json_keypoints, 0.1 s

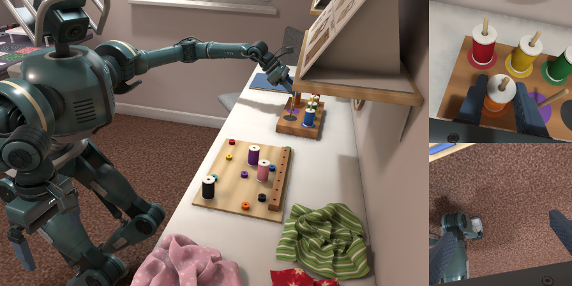R 336 -423 59, 0 0 -100, 0 -100 0, 110. L 632 487 82, 77 2 -64, 3 -100 0, 31. Base. Camera 793 -769 571, -31 81 -50, 93 37 3
{"right": {"points": [335.7, -423.2, 179.5, 335.9, -358.2, 59.4, 335.6, -488.2, 59.5]}, "left": {"points": [539.9, 484.5, 158.8, 632.7, 461.9, 81.8, 631.1, 512.9, 81.8]}, "base": [0.0, 0.0, 0.000]}

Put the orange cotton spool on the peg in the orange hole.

{"right": {"points": [335.9, -423.4, 179.6, 336.1, -358.5, 59.5, 335.8, -488.5, 59.6]}, "left": {"points": [539.9, 484.5, 158.7, 632.9, 455.9, 81.8, 631.0, 518.9, 81.8]}, "base": [-0.1, 0.0, 0.000]}
